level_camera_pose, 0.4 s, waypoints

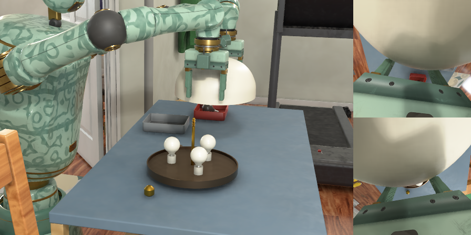R 85 311 1247, 0 100 -2, 96 0 -30, 81. L 158 311 1478, 2 100 2, -96 1 30, 81. Base. Camera 526, 1 29 96, 100 -2 0
R521578562500600498596500470081 L540578619502600502404501530081 B500500500

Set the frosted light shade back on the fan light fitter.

R515577544499600500597501477080 L528577599501600499403501525078
